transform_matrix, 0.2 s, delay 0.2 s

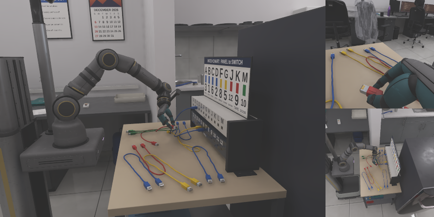R 500 -26 95, 43 -48 -77, -75 -66 -1, 4, tips 13 26 104, 14 49 106, 5 38 54. Base. Camera 352 -933 394, 12 97 -23, 99 -13 -3
matrix: 0.505 -0.749 0.430 0.500 -0.578 -0.663 -0.475 -0.026 0.641 -0.009 -0.768 0.095; gripper: 0.004; thumb: 0.013 0.026 0.104; index: 0.014 0.049 0.106; middle: 0.005 0.038 0.054
base: 0.000 0.000 0.000

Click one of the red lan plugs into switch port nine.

matrix: 0.726 -0.338 0.599 0.544 -0.268 -0.941 -0.207 -0.083 0.634 -0.010 -0.773 0.094; gripper: 0.000; thumb: 0.015 0.041 0.100; index: 0.016 0.032 0.100
